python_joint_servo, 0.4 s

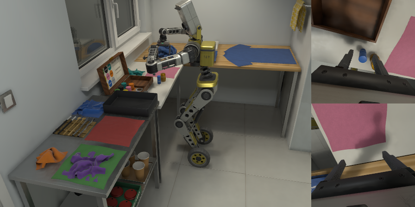R joints 96 72 -88 114 95 -95 -48, 386 -320 141, 0 0 -100, 100 0 0, 110. L joints 79 35 -77 119 85 -100 82, 361 100 105, 1 1 -100, 0 -100 -1, 57. Torso joints 355. Base. Camera -242 2148 959, 25 -84 -48, -96 -26 -5
right.servo_j([1.671, 1.256, -1.543, 1.992, 1.650, -1.666, -0.831])
right.gripper.move(0.110)
left.servo_j([1.378, 0.611, -1.342, 2.070, 1.479, -1.754, 1.432])
left.gripper.move(0.057)
torso.move(0.355)
base.move(0.000, 0.000, 0.000)

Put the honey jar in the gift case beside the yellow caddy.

right.servo_j([1.672, 1.256, -1.543, 1.991, 1.652, -1.666, -0.831])
left.servo_j([1.391, 0.463, -1.380, 2.109, 1.483, -1.749, 1.622])
